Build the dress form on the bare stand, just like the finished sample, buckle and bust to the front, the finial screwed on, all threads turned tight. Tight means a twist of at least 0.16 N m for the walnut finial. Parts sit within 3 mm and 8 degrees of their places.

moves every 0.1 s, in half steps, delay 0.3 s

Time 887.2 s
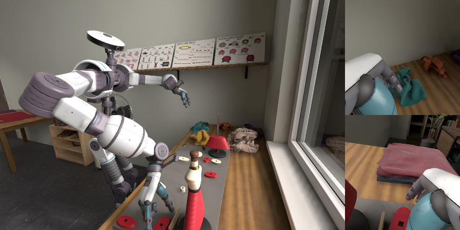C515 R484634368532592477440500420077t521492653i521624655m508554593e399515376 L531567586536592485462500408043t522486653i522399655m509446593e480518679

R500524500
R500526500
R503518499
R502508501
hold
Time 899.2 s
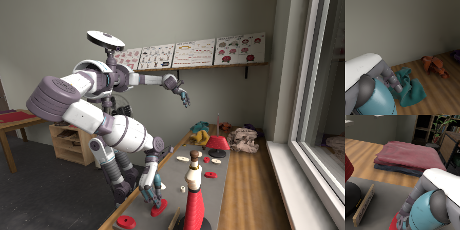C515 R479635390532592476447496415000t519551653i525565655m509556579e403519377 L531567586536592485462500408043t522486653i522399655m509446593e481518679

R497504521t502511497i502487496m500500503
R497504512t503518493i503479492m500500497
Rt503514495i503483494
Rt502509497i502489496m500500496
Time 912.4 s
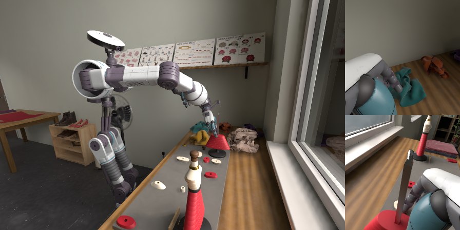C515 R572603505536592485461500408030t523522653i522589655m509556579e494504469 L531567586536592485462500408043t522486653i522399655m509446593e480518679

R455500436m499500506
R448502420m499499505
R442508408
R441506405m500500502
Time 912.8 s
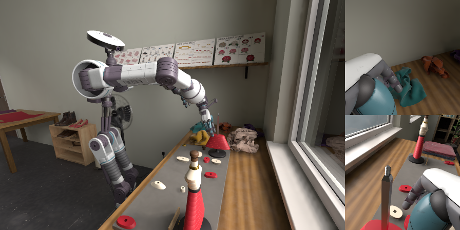C515 R565600500537592484461500408037t522518653i521596655m509555589e493499462 L531567586536592485462500408043t522486653i522399655m509446593e480518679

R442508404499498502500
R443512402
R445514403e453486418
R445514403e448492418
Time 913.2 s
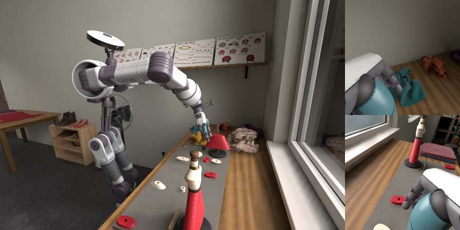C515 R553601482537592485461500408036t522519653i521596655m508554592e486495445 L531567586536592485462500408043t522486653i522399655m509446593e480518679

R444514404e438518406
R444516404501500503500e430524405
R445518403e429518413
R445516403500498500500e420526413
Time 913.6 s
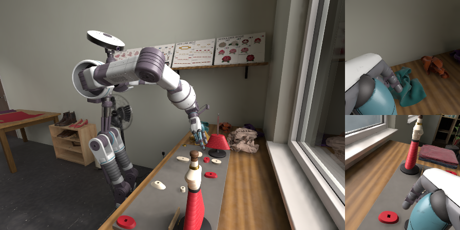C515 R542604462537592485462500408036t522519653i521597655m508554593e476492427 L531567586536592485462500408043t522486653i522399655m509446593e480518679

R441520405e416530416
R441522405e411534418
R443518406e407532425
R438522406500498500500e406530433
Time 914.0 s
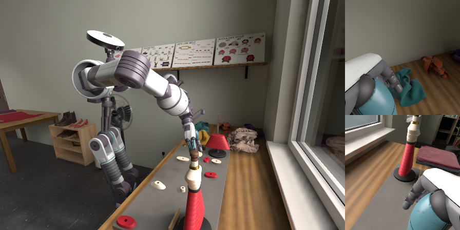C515 R530607443536592486463500407036t522519653i521597655m508555593e461497409 L531567586536592485462500408043t522486653i522399655m509446593e480518679

R437520410e396534435
R433522413e395530441
R430524414e400520450
R430522418e397518455
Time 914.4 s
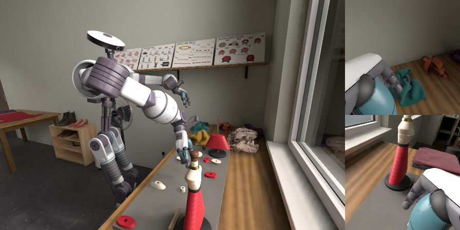C515 R518611423536592486464500407036t522519653i521597655m508555593e442504393 L531567586536592485462500408043t522486653i522399655m509446593e480518679

R425522420e389524458
R419526424
R415522428
R412522434
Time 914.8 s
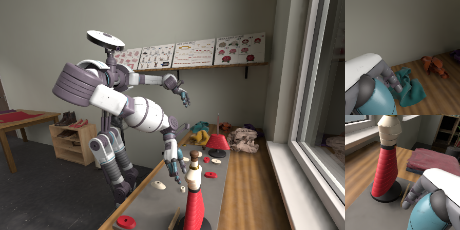C515 R504616406536592486464500407036t522519653i521597655m508555593e421508382 L531567586536592485462500408043t522486653i522399655m509446593e480518679

R407522440e389512482
R404522445e386512488
R399524452
R399524456
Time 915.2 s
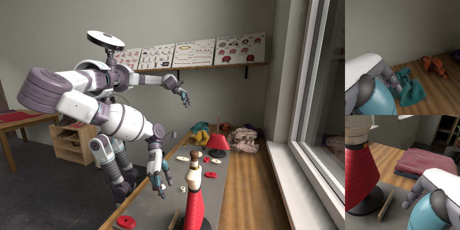C515 R489620393536592486464500407036t522519653i521597655m508555593e398512376 L531567586536592485462500408043t522486653i522399655m509446593e480518679

R400528459
R405528462
R417530465
R432530470
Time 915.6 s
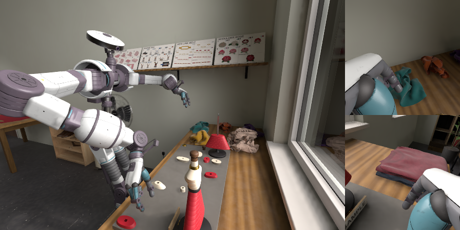C515 R466625382536592486464500407036t522519653i521597655m508555593e376513374 L531567586536592485462500408043t522486653i522399655m509446593e480518679

R456526477
R475520483
R489512490
hold
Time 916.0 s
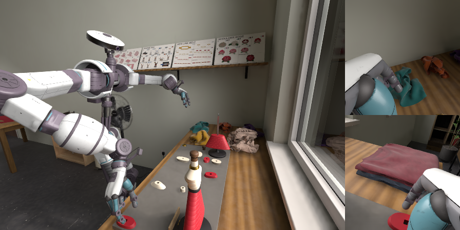C515 R450632375536592486464500407036t522519653i521597655m508555593e361511375 L531567586536592485462500408043t522486653i522399655m509446593e480518679

hold
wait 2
R500512500t499502500i500497500
R500524500t500505500i501494500
R500526500t500505500
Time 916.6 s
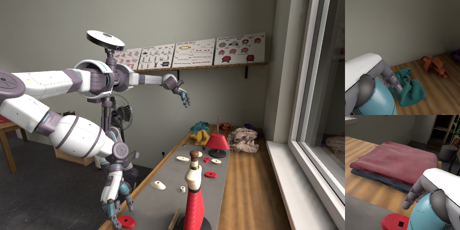C515 R448634374536592486464500407036t522519653i521597655m508555593e359511376 L531567586536592485462500408043t522486653i522399655m509446593e480518679

R500518500t500505500i501494500
R500510500t500504500i501494500
Rt500504500i500494500
Rt499504500i500494500
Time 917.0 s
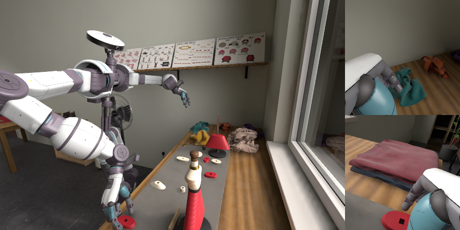C515 R448637374536592486464500407030t522522653i522592655m508555593e362512375 L531567586536592485462500408043t522486653i522399655m509446593e480518679

R499506497t499505500i500494500
R501504498t499506500i501493500
Rt499507499i501495499
Rt499506499i501495499
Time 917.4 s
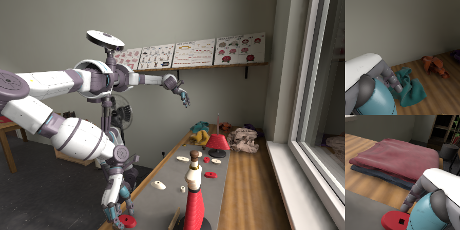C515 R448637374537592486464501407026t523524654i523586655m508555593e362512375 L531567586536592485462500408043t522486653i522399655m509446593e480518679

Rt500513497i501489497m500500497
R499504497t500519496i502482495m500499496
Rt501521496i503481495m500500496
Ri503482495m500500496
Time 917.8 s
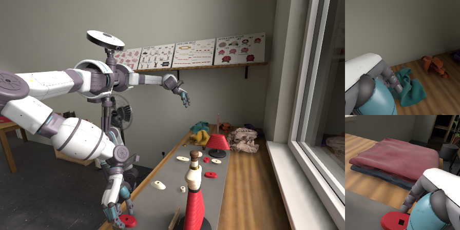C515 R448637374536592486464501407024t522525654i523584655m508555593e362512375 L531567586536592485462500408043t522486653i522399655m509446593e480518679

Rm500500496
R499502497m500500496
R499492497m500500496
R501478498
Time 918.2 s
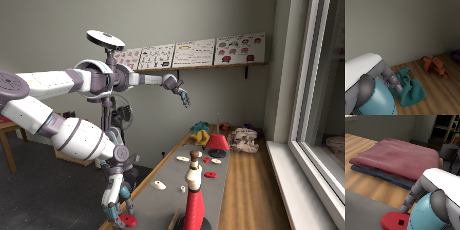C515 R448637374537592487464501407023t522525654i524582655m508555588e362512375 L531567586536592485462500408043t522486653i522399655m509446593e480518679

R509464509t501518496i501485496m500500496
R516454523t501512498i501490498
R529448542t501511498i501492498m500501497
R541442557i501490498m500501498
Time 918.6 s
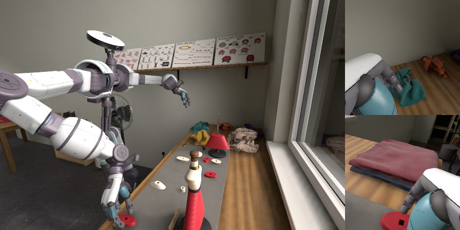C515 R448636374536592486464500407022t522526654i524582655m508555583e360511375 L531567586536592485462500408043t522486653i522399655m509446593e480518679

R552440571t501513498i501488497
R556438578t501515497i502486496
R559440581t501516497i502484496
R558442583t502518496i503483495
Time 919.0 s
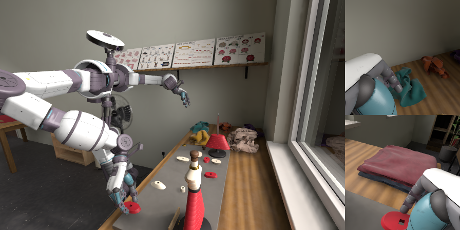C515 R452627379536592486464500407023t522526653i523583655m509555580e361511375 L531567586536592485462500408043t522486653i522399655m509446593e480518679

R560444584t502520496i503481495
R560444584
R560444584500502500500
R559446586e608500510
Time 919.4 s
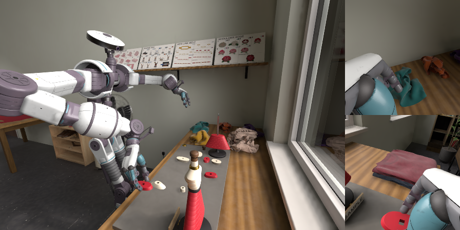C515 R463614395536592486464500407023t522526653i523583655m509556579e373512374 L531567586536592485462500408043t522486653i522399655m509446593e480518679

R562446585e616496518
R562446585e614494521
R562444585e612496529
R560448584e612492534
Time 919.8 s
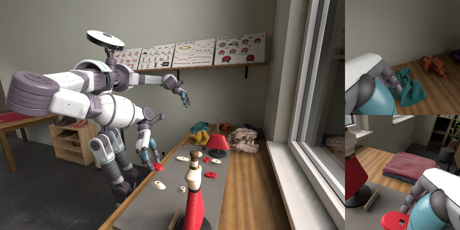C515 R476601414537592486463500407022t522526653i523583655m509556579e392513375 L531567586536592485462500408043t522486653i522399655m509446593e480518679

R562448585e618478541
R563450586500502500500e624450550
R563450586e625424559
R564446584e619402570
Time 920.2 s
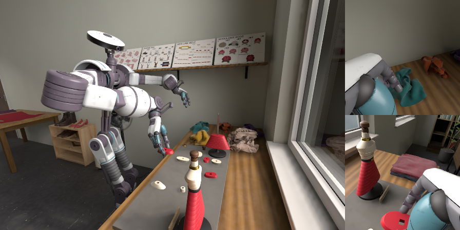C515 R488590432537592485463500407022t522526653i523583655m509556579e414512380 L531567586536592485462500408043t522486653i522399655m509446593e481518679

R562450583e611394579
R566448580501502503500e600388588
R569448579e588402591
R570452580e578416592
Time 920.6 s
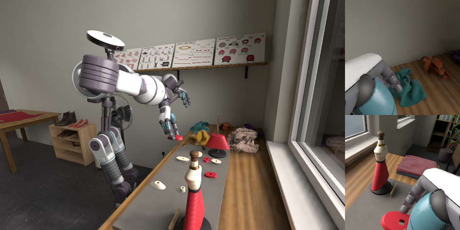C515 R501580449537592485462500408022t522526653i523583655m509556579e439498392 L531567586536592485462500408043t522486653i522399655m509446593e481518679

R574456577e569430593
R577454575500500500500e561450587
R581460572e555454588
R584464569e552454591
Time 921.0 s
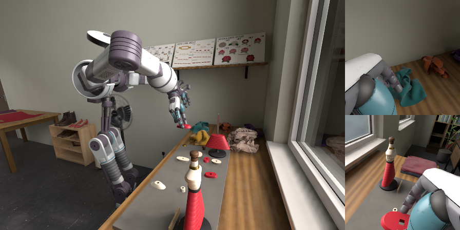C515 R515570465536592485461500408022t522526653i523583655m509556579e458479410 L531567586536592485462500408043t522486653i522399655m509446593e481518679

R591468565e548466589
R594476563e546492580
R600482559e545504577
R603490554
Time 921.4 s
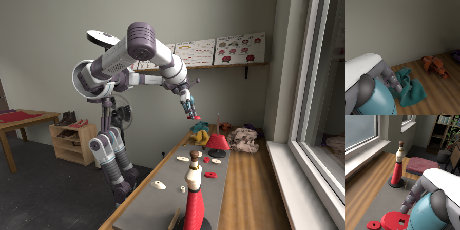C515 R532561480536592484461500408022t522526653i523583655m509556579e470468429 L531567586536592485462500408043t522486653i522399655m509446593e480518679

R602502551
R601502548
R589506545
R572512539
